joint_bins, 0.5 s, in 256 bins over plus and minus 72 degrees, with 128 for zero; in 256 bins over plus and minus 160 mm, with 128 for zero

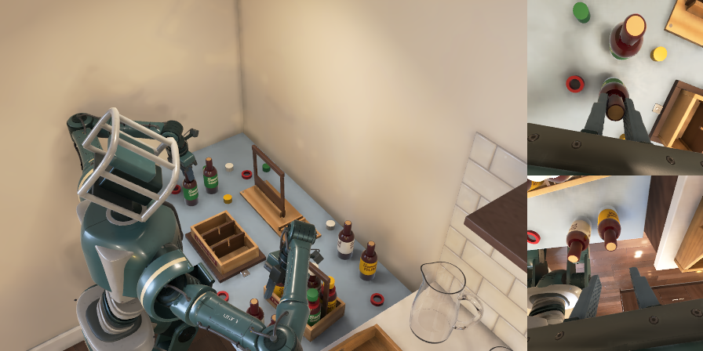R joints 121 73 -107 123 -58 113 -134, 269 -318 227, -41 -5 -91, 14 -99 0, 43. L joints 109 87 -108 130 83 -83 50, 356 354 131, 18 2 -98, 13 -99 0, 24. Torso joints 355. Base. Camera -226 -1058 1440, 40 63 -66, 84 -55 -2

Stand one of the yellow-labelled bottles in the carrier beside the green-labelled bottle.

127 139 128 137 117 117 141 99 134 123 136 128 139 119 128 31 128 128 128 128
